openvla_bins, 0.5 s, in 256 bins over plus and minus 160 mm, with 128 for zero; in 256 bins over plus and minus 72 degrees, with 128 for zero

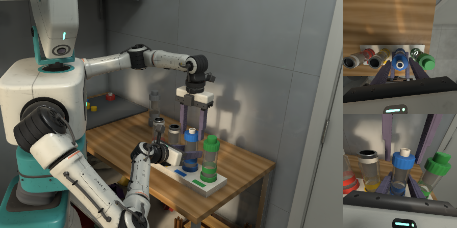R 82 141 1234, 68 5 74, 69 29 -66, 51. L 76 71 1198, -3 92 39, 80 26 -54, 66. Camera 1547, 4 -92 -38

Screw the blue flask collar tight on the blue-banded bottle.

128 128 128 128 128 128 77 128 128 128 130 75 106 87
